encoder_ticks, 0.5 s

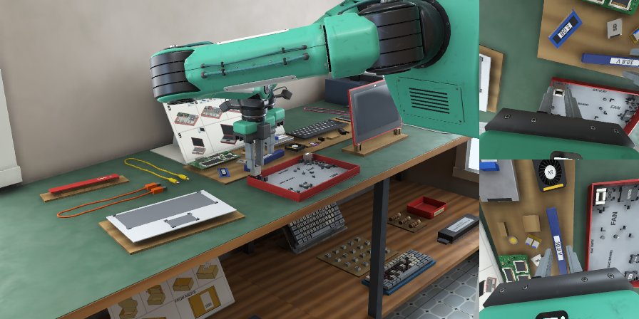R joints 93 2 -121 76 -78 61 151, 604 50 51, -1 0 -100, -99 -14 1, 29. L joints 78 41 -100 109 76 -76 73, 520 169 60, -1 0 -100, 4 -100 0, 23. Torso joints 671. Base. Camera -519 1151 582, 70 -63 -34, -67 -74 -3
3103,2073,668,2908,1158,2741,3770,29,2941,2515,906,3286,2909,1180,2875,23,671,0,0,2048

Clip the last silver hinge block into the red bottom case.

3102,2073,667,2909,1157,2740,3770,29,2938,2513,893,3281,2902,1201,2877,14,672,0,0,2048
